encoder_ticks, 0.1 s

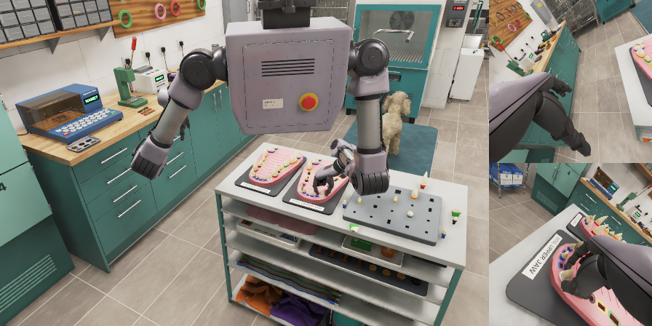R joints -19 6 103 40 -68 -68, 292 -203 49, -3 1 -100, 49 87 0, 11, tips 14 29 124, 22 64 125, 5 45 63, -12 43 56, -28 40 51. L joints -6 35 124 25 -76 19, 445 380 298, 0 0 -100, -100 0 0, 96, tips 15 12 123, 26 -105 124, 5 -106 125, -16 -106 122, -40 -102 103. Torso joints 702. Base. Camera -872 98 922, 85 2 -52, -1 -100 -5
1833,2112,3219,2504,1269,1278,11,14,29,124,22,64,125,5,45,63,-12,43,56,-28,40,51,1975,2446,3457,2337,1182,2267,96,15,12,123,26,-105,124,5,-106,125,-16,-106,122,-40,-102,103,702,0,0,2048

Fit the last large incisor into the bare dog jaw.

1832,2112,3222,2504,1268,1280,29,16,14,124,23,75,125,5,42,70,-12,42,60,-27,38,57,1975,2446,3457,2337,1182,2267,96,15,12,123,26,-105,124,5,-106,125,-16,-106,122,-40,-102,103,702,0,0,2048
